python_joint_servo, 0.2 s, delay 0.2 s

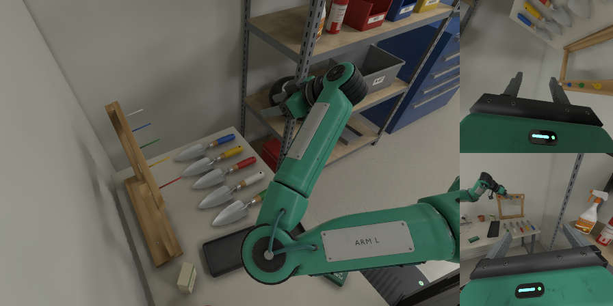R joints 9 46 45 133 -67 77 -31, 403 -350 494, 59 80 -11, 79 -54 29, 110. L joints 66 56 -44 132 -137 104 73, 568 309 402, 76 19 -62, -31 95 -9, 58. Torso joints 684. Camera 187 746 845, 53 -40 -75, -61 -79 -1
right.servo_j([0.160, 0.803, 0.779, 2.316, -1.167, 1.342, -0.536])
right.gripper.move(0.110)
left.servo_j([1.146, 0.985, -0.773, 2.309, -2.386, 1.814, 1.269])
left.gripper.move(0.058)
torso.move(0.684)

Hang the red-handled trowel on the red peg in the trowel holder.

right.servo_j([0.154, 0.794, 0.780, 2.318, -1.169, 1.345, -0.544])
left.servo_j([1.318, 0.859, -1.279, 2.078, -2.449, 1.837, 1.712])
torso.move(0.687)
